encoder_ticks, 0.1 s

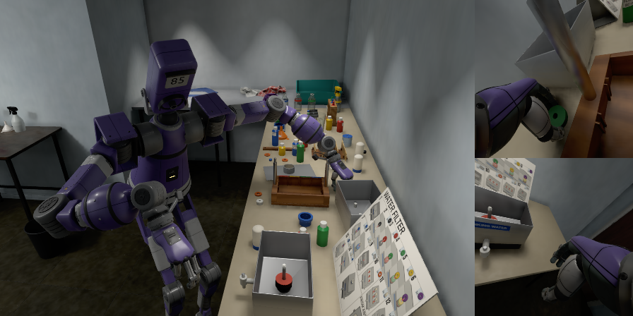R joints 90 52 -55 110 54 -81 44, 558 -206 195, 0 0 -100, 100 8 0, 54, tips 15 12 124, 24 81 125, 6 81 125, -10 40 66. L joints 90 93 -105 65 151 -27 -60, 361 659 16, 0 0 -100, -100 -10 0, 42, tips 15 -19 124, 23 -76 125, 6 -76 125, -10 -40 64. Torso joints 437. Base. Camera 1171 -439 818, -75 50 -43, 57 82 -4
3072,2644,1417,3295,2658,1121,2551,54,15,12,124,24,81,125,6,81,125,-10,40,66,3069,3105,858,2792,3764,1742,1361,42,15,-19,124,23,-76,125,6,-76,125,-10,-40,64,437,0,0,2048

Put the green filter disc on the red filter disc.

3072,2644,1418,3297,2658,1121,2551,54,15,12,124,24,81,125,6,81,125,-10,40,65,3071,3120,879,2808,3717,1732,1399,26,16,-35,121,22,-67,124,6,-67,123,-10,-40,61,437,0,0,2048
